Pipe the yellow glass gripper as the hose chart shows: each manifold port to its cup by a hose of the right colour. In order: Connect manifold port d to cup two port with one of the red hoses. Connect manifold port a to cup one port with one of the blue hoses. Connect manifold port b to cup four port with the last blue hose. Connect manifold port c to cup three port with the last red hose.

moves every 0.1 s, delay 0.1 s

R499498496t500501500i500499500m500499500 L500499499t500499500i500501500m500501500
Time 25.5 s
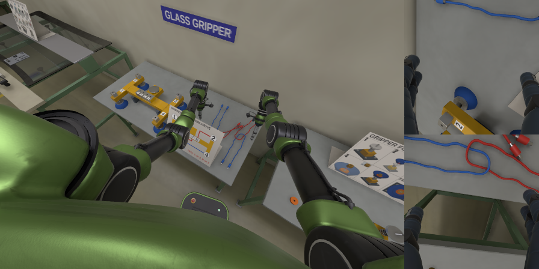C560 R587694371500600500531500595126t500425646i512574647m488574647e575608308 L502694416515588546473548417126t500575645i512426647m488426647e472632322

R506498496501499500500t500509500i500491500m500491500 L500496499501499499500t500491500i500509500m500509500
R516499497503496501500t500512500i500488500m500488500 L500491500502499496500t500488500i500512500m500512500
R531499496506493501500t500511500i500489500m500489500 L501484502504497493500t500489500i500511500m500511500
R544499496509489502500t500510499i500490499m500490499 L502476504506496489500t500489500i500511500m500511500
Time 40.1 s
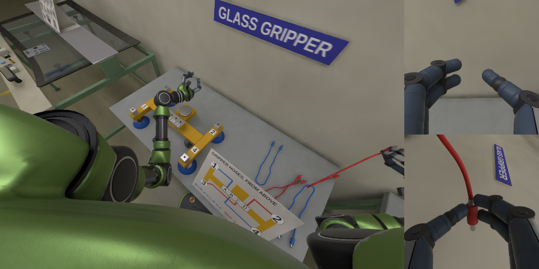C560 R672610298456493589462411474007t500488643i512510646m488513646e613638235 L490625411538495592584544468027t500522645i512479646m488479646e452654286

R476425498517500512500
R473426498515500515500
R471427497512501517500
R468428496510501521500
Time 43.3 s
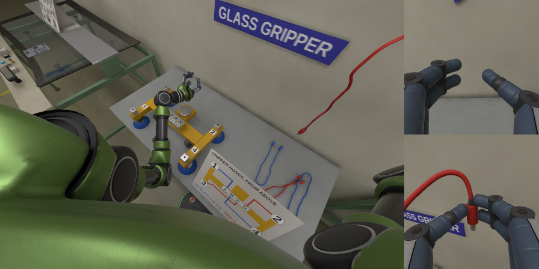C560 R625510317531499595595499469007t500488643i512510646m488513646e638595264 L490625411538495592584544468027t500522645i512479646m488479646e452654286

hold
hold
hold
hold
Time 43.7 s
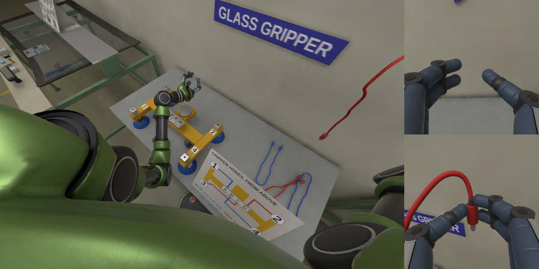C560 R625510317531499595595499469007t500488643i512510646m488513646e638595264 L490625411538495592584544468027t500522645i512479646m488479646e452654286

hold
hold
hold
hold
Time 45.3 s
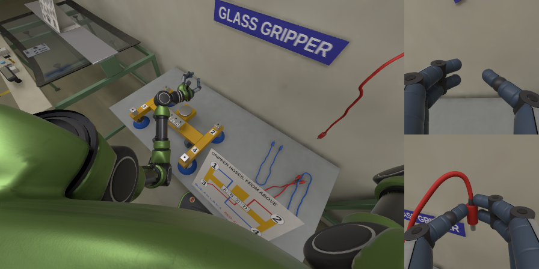C560 R625510317531499595595499469007t500488643i512510646m488513646e638595264 L490625411538495592584544468027t500522645i512479646m488479646e452654286

hold
B498502502
B494508507
B487518514
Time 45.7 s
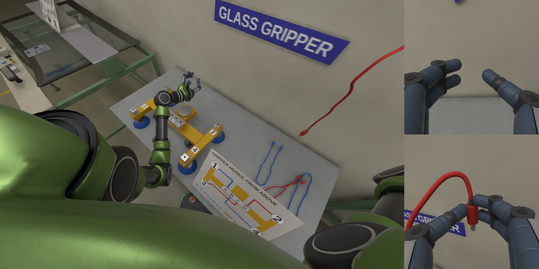C560 R625511317531500595595499469007t500488643i512510646m488513646e637595263 L489625411538496592584544468027t500522645i512479646m488479646e451654285

R493496498500500500500 B479527521
B472535528
B467542534
R496498497 B462548538
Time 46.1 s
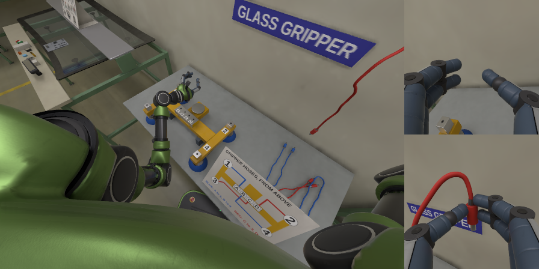C560 R624510317531500595595499469007t500488643i512510646m488513646e637594264 L489625411538495592584544468027t500522645i512479646m488479646e451654285

B459551541
B457553544
B457553544
B458552543
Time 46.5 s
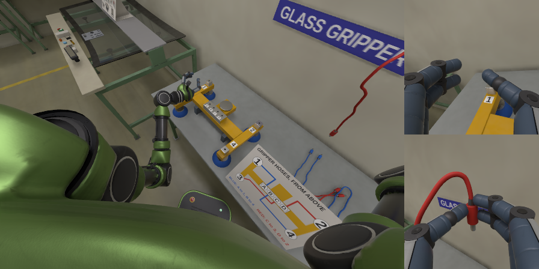C560 R625510317531500595595499469007t500488643i512510646m488513646e638594263 L490625411538495592584544468027t500522645i512479646m488479646e452654285

B461549540
B465545537
B470539532
B475531525
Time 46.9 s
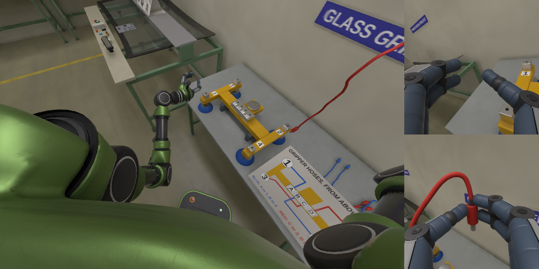C560 R626509317531500595595499469007t500488643i512510646m488513646e639594264 L490625411538495592584544468027t500522645i512479646m488479646e454654286

B482523518
B490513511
hold
hold
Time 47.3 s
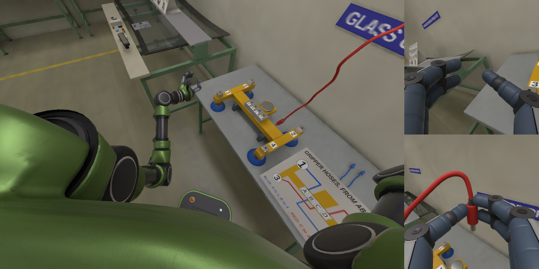C560 R626509317531500595595499469007t500488643i512510646m488513646e640595264 L491625411538495592584544468027t500522645i512479646m488479646e454654287

hold
hold
hold
hold
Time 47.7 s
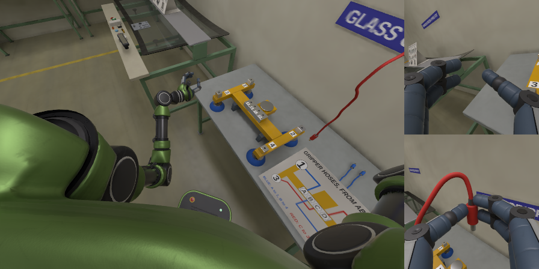C560 R625510317531500595595499469007t500488643i512510646m488513646e637594263 L490625411538496592584544468027t500522645i512479646m488479646e451654285

hold
hold
hold
hold
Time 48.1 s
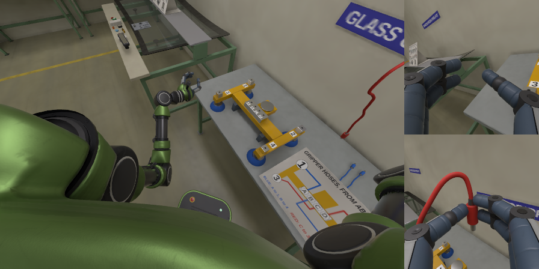C560 R625510317531500595595499469007t500488643i512510646m488513646e638594264 L490625411538495592584544468027t500522645i512479646m488479646e452654286

hold
hold
hold
hold
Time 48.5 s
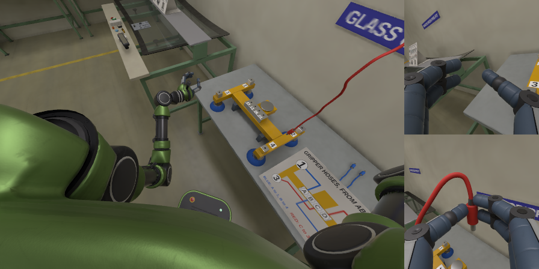C560 R625510317531500595595499469007t500488643i512510646m488513646e638594264 L490625411538495592584544468027t500522645i512479646m488479646e452654286

hold
hold
hold
hold
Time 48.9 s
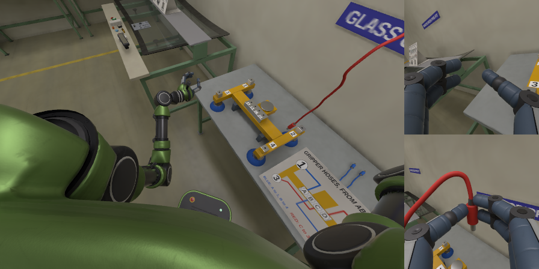C560 R625510317531500595595499469007t500488643i512510646m488513646e638594264 L490625411538495592584544468027t500522645i512479646m488479646e452654286

hold
hold
hold
hold
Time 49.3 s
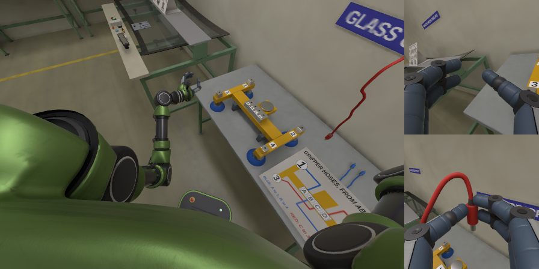C560 R625510317531500595595499469007t500488643i512510646m488513646e638594264 L490625411538495592584544468027t500522645i512479646m488479646e452654286

hold
hold
hold
hold
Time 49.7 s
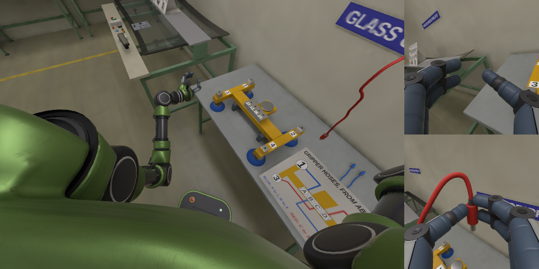C560 R625510317531500595595499469007t500488643i512510646m488513646e638594264 L490625411538495592584544468027t500522645i512479646m488479646e452654286

R491503506500500501500
R484507515500499502500
R475512527500499503500
R470515537500498504500
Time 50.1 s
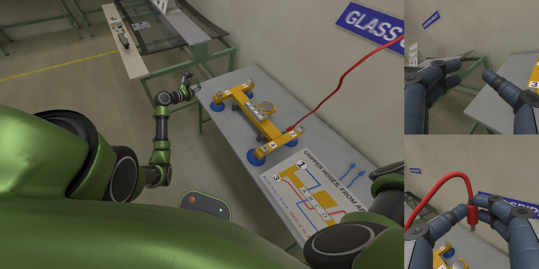C560 R621512322530500595595501470007t500488643i512510646m488513646e635596269 L490625411538495592584544468027t500522645i512479646m488479646e452654286

R464519546500498505500
R460522552500498506500
R455524556499498507500 L499500499
R452525557498497507500
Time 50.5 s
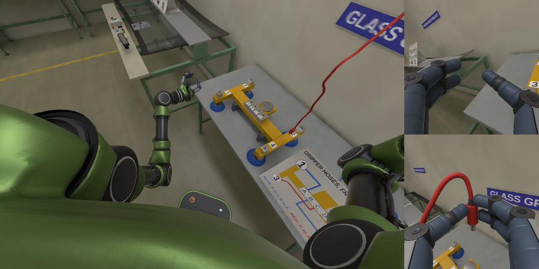C560 R611518336528502596596506472007t500488643i512510646m488513646e620603284 L490625411538495592584544468027t500522645i512479646m488479646e452654285

R449526556496497507500
R446527554495497507500
R443528550494497506500
R439529545494497506500
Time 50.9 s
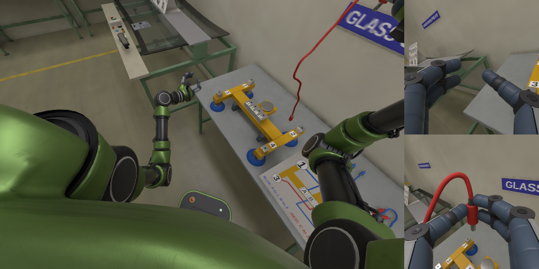C560 R596527354525509596596512474007t500488643i512510646m488513646e600610297 L490625411538495592584544468027t500522645i512479646m488479646e452654285

R436530539493497505500 L499500499
R433531532493497504500
R431532525492497503500
R429533518492496502500
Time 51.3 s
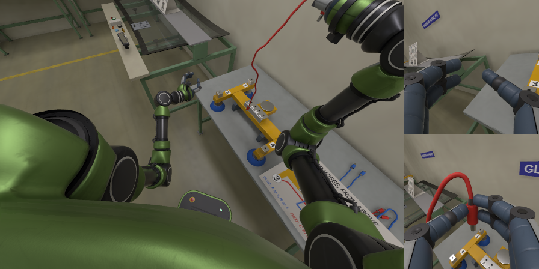C560 R576537365521517596596515476007t500488643i512510646m488513646e580615302 L490625411538495592584544468027t500522645i512479646m488479646e452654285

R427534511491496501500
R426534505491497500500
R426534498491497499500
R426533493491497498500
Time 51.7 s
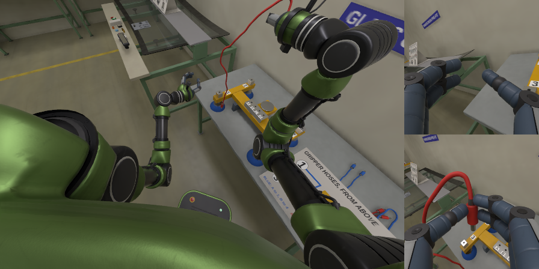C560 R553548368518526595597513478007t500488643i512510646m488513646e560621302 L490625411538495592584544468027t500522645i512479646m488479646e452654285

R427534487492497497500
R428533483493497497500 L501500499
R429534479493497496500
R430534477493497496500
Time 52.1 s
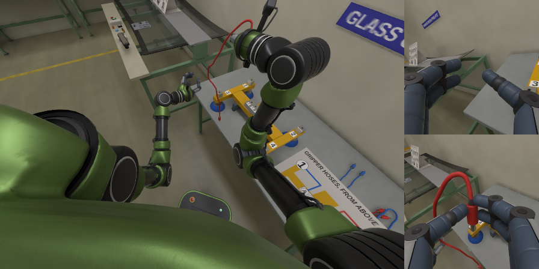C560 R531558364516533593598508480007t500488643i512510646m488513646e542626296 L490626411538495592584544468027t500522645i512479646m488479646e453654285

R432536477494497495500
R436539478495498495500
R446546482496498496500
R457553485
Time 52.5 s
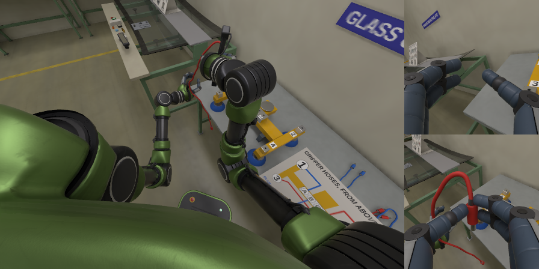C560 R511570358516538591598502482007t500488643i512510646m488513646e529633284 L490626411538495592584544468027t500522645i512479646m488479646e453654285

R472563490
R485570493500499499500
R498572498
R509569503
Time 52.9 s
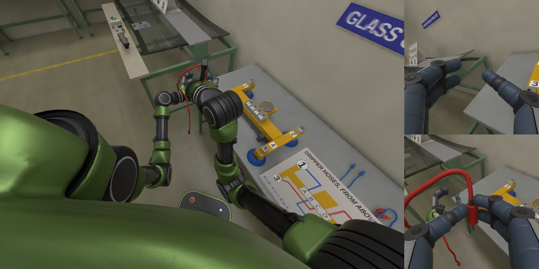C560 R503591356515539591599500483007t500488643i512511646m488513646e534645267 L490626411538495592584544468027t500522645i512479646m488479646e453654285

R523559510
R536547517
R550533525
R561522531
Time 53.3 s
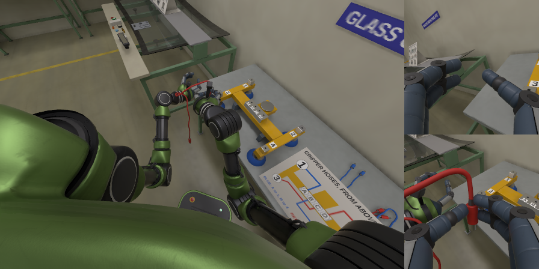C560 R512607361515539591599500483007t500488643i512511646m488513646e544651257 L490626411538495592584544468027t500522645i512479646m488479646e453654286

R568515535
R571511537
R572509537
R573508537
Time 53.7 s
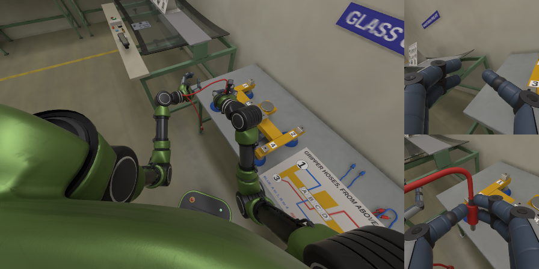C560 R533612373515539591599500484007t500488643i512511646m488513646e552651259 L490626411538495592584544468027t500522645i512479646m488479646e453654285

R573508537
R572509537
R569508535
R564508532
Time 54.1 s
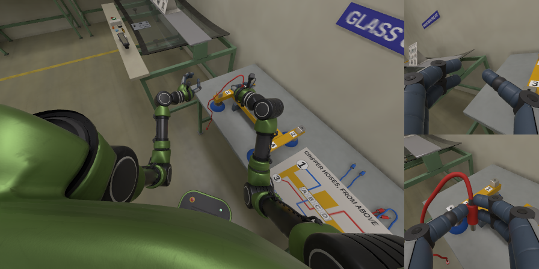C560 R554615385515539591599500484007t500488643i512510646m488513646e559649265 L490626411538495592584544468027t500522645i512479646m488479646e453654285

R556506528
R548505524
R538504519
R529502514
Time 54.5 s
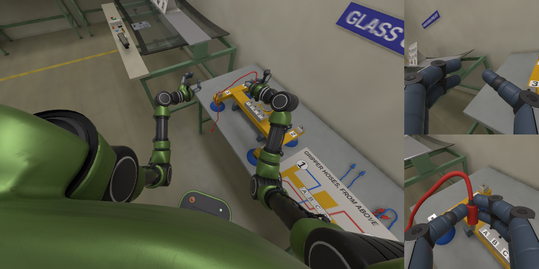C560 R570617393515539591599500484007t500488643i512511646m488513646e566646271 L490626411538495592584544468027t500522645i512479646m488479646e452654285

R519502508
R510500504
hold
hold
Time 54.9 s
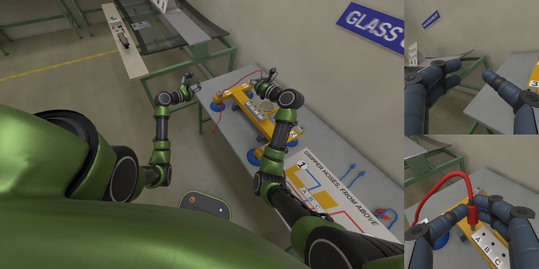C560 R575617396515539591599500484007t500488643i512511646m488513646e568645273 L490626411538495592584544468027t500522645i512479646m488479646e452654285

hold
hold
hold
R501499498
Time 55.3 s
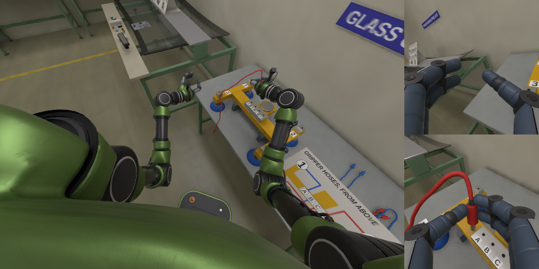C560 R575617396515539591599500484007t500488643i512511646m488513646e568645273 L490626411538495592584544468027t500522645i512479646m488479646e452654285

L501499499
hold
hold
hold
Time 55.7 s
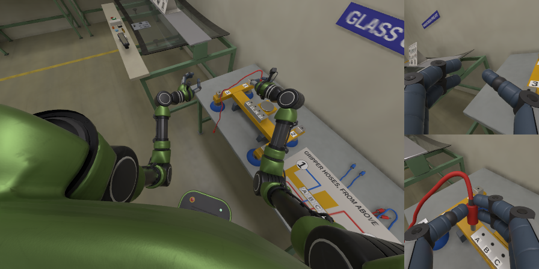C560 R575617396515539591599500484007t500488643i512511646m488513646e568645273 L490626411538495592584544468027t500522645i512479646m488479646e453654285

hold
hold
L505508493
L510518488499501499500
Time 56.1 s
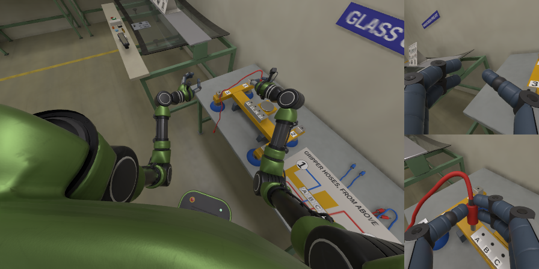C560 R575617396515539591599500484007t500488643i512511646m488513646e568645273 L490626411538495592584544468027t500522645i512479646m488479646e453654285

L516530480497501498500
L521540474496500497500
L526550467495500496500
L530558461494500495500
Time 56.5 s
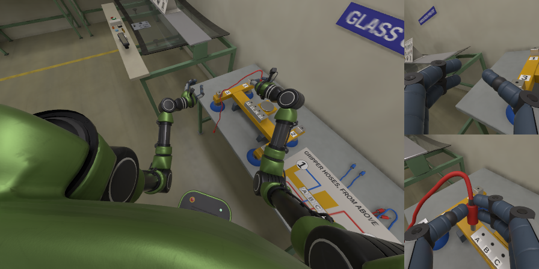C560 R575617396515539591599500484007t500488643i512511646m488513646e568645273 L496637404538498592585541466027t500522645i512479646m488479646e453656276

L532564455493500495500
L532567450492500495500
L530569446491499496500
L528569444491499497500
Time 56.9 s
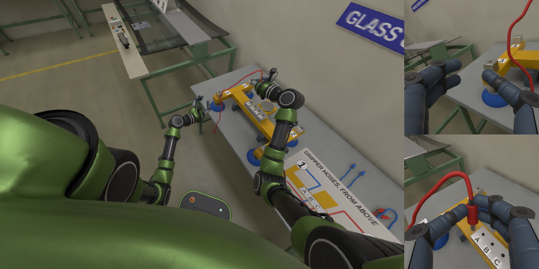C560 R575617396515539591599500483007t500488643i512511646m488513646e568645273 L507660388538504593587532463027t500522645i512479646m488479646e452657261

L525569442490499498500
L521569440490498498500
L517568439489498500500
L512568439489498501500
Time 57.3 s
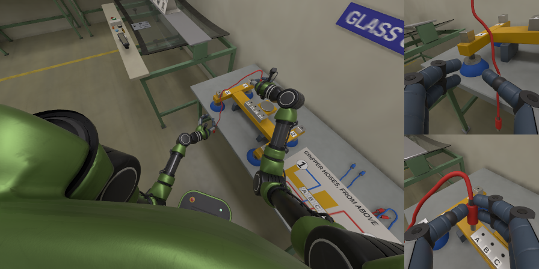C560 R575617396515539591599500484007t500488643i512511646m488513646e568645273 L513679373536512592588527462027t500522645i512479646m488479646e446656248

L506565442489498503500
L501562447490497504500
L496555457491497505500
L493549468492497505500
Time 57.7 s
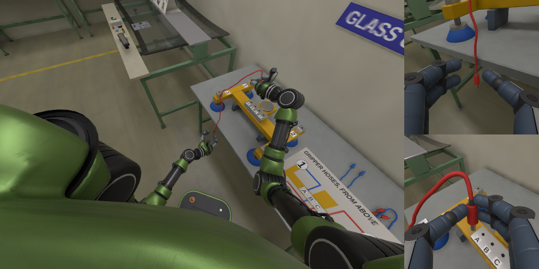C560 R575617396515539591599500484007t500488643i512511646m488513646e568645273 L515699356533524592589526462027t500522645i512479646m488479646e440654241

L492538482493498505500
L492528493494498504500
L494517499496499503500
hold
